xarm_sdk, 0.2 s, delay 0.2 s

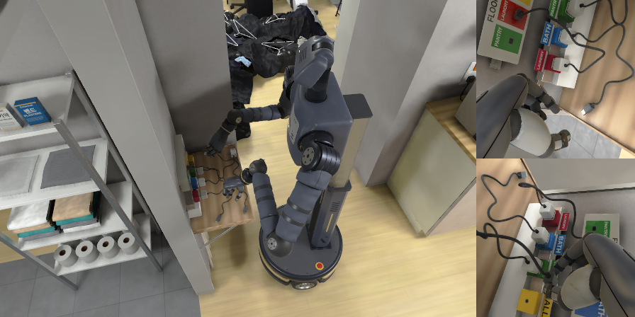R 487 -147 176, 65 -13 -75, 19 98 0, 4, tips 15 34 124, 15 60 126, 7 45 63, -10 42 56, -22 42 51. L 391 113 165, 17 34 -93, -89 45 0, 15, tips 15 -26 124, 15 -68 125, 7 -44 74, -10 -40 66, -22 -39 60. Base. Camera 331 887 1385, 1 -63 -78, -100 5 -6
right.set_servo_cartesian([487.3, -146.6, 175.9, 179.8, 41.4, 168.7])
right.set_gripper_position(32)
right.move_thumb(15.0, 33.8, 124.2)
right.move_index(15.4, 59.7, 125.8)
right.move_middle(6.6, 45.1, 62.6)
right.move_ring(-10.0, 42.4, 56.0)
right.move_little(-22.0, 41.8, 51.0)
left.set_servo_cartesian([390.7, 113.1, 164.8, 179.9, 22.0, -116.8])
left.set_gripper_position(136)
left.move_thumb(15.5, -25.7, 124.0)
left.move_index(15.1, -68.4, 125.2)
left.move_middle(6.6, -43.7, 74.0)
left.move_ring(-10.1, -40.0, 66.1)
left.move_little(-21.6, -39.4, 59.7)
base.move(0.0, 0.0, 0.0)

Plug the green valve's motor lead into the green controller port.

right.set_servo_cartesian([474.1, -66.7, 223.9, 179.1, 41.2, 177.2])
right.set_gripper_position(0)
right.move_thumb(16.5, 44.3, 120.9)
right.move_index(17.3, 49.3, 122.4)
right.move_middle(6.5, 44.8, 63.1)
right.move_ring(-10.0, 42.6, 55.9)
right.move_little(-21.4, 41.3, 51.4)
left.set_servo_cartesian([390.7, 113.0, 164.7, 179.9, 22.0, -116.8])
left.set_gripper_position(138)
left.move_thumb(15.9, -25.8, 124.0)
left.move_index(14.9, -68.0, 125.0)
left.move_middle(6.6, -43.9, 73.8)
left.move_ring(-10.2, -40.6, 65.4)
left.move_little(-21.1, -39.5, 59.5)
